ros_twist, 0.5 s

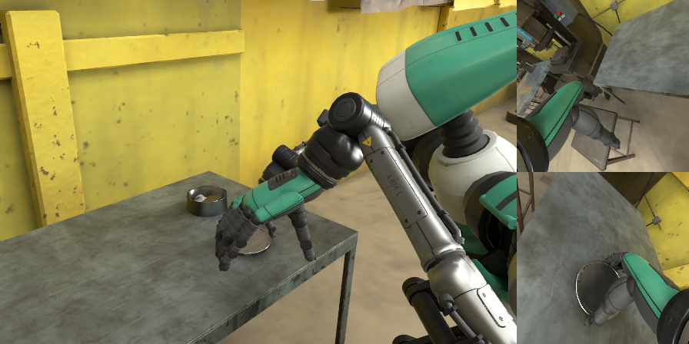R 543 -244 617, 3 -4 -100, 93 38 1, 96, tips 15 -19 119, 21 112 121, 4 114 122, -12 110 120, -28 103 102. L 523 180 847, 0 0 -100, -100 0 0, 96, tips 15 12 123, 21 -106 124, 4 -106 125, -13 -107 122, -28 -104 102. Camera 563 713 1185, -4 -93 -37, -100 3 2

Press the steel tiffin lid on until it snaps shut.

right_twist: {linear: {x: 0.000, y: 0.000, z: -0.012}, angular: {x: 0.00, y: 0.00, z: 0.00}}
right_gripper: {position: 0.096}
right_thumb: {thumb_x: 0.004, thumb_y: -0.022, thumb_z: -0.006}
right_index: {index_x: 0.002, index_y: 0.021, index_z: -0.007}
right_middle: {middle_x: -0.002, middle_y: 0.011, middle_z: -0.003}
right_ring: {ring_x: -0.002, ring_y: 0.016, ring_z: -0.006}
right_little: {little_x: 0.000, little_y: 0.005, little_z: -0.003}
left_twist: {linear: {x: 0.000, y: 0.000, z: 0.000}, angular: {x: 0.00, y: 0.00, z: 0.00}}
left_gripper: {position: 0.096}
left_thumb: {thumb_x: 0.000, thumb_y: 0.000, thumb_z: 0.000}
left_index: {index_x: 0.000, index_y: 0.000, index_z: 0.000}
left_middle: {middle_x: 0.000, middle_y: 0.000, middle_z: 0.000}
left_ring: {ring_x: 0.000, ring_y: 0.000, ring_z: 0.000}
left_little: {little_x: 0.000, little_y: 0.000, little_z: 0.000}
